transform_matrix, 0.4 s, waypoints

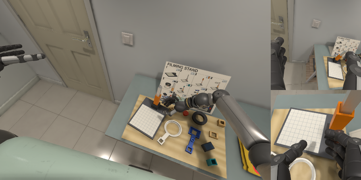R 558 -69 904, 3 70 -72, 100 -3 1, 38, tips 0 -28 144, 23 27 146, 0 28 146, -23 28 146. L 399 489 1335, 88 -30 -37, -23 -95 23, 126, tips 0 76 145, 23 -74 147, 0 -74 147, -23 -74 147. Base. Camera 125 20 1633, 58 15 -80, 25 -97 0
right matrix: 0.013 0.999 0.032 0.558 0.718 -0.032 0.695 -0.069 0.696 0.015 -0.718 0.904; gripper: 0.038; thumb: 0.000 -0.028 0.144; index: 0.023 0.027 0.146; middle: 0.000 0.028 0.146; ring: -0.023 0.028 0.146
left matrix: 0.415 -0.227 0.881 0.399 0.121 -0.946 -0.301 0.489 0.902 0.232 -0.365 1.335; gripper: 0.126; thumb: 0.000 0.076 0.145; index: 0.023 -0.074 0.147; middle: 0.000 -0.074 0.147; ring: -0.023 -0.074 0.147
base: 0.000 0.000 0.000

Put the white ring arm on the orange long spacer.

right matrix: -0.293 0.942 -0.162 0.512 0.815 0.334 0.473 -0.079 0.500 0.006 -0.866 0.888; gripper: 0.037; thumb: 0.000 -0.028 0.145; index: 0.023 0.025 0.146; middle: 0.000 0.026 0.146
left matrix: 0.415 -0.227 0.881 0.398 0.121 -0.946 -0.301 0.489 0.902 0.231 -0.365 1.336
